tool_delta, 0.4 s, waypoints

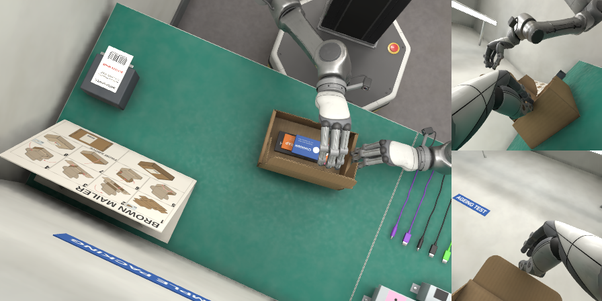R 230 1093 128, -10 41 -91, -5 -91 -41, 17, tips 16 35 134, 24 67 135, 6 68 135, -11 66 132. L 347 1331 164, -79 60 -13, 61 77 -18, 0, tips 18 -49 133, 25 -60 137, 6 -56 135, -11 -51 132. Base. Camera 1414, 0 99 14, 100 0 0

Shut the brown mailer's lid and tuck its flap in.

R499526528500500500504t500497501i500501500m500501500r500504500 L502504504499500500500t500496499i499509497m500501500r500500500 B500500500
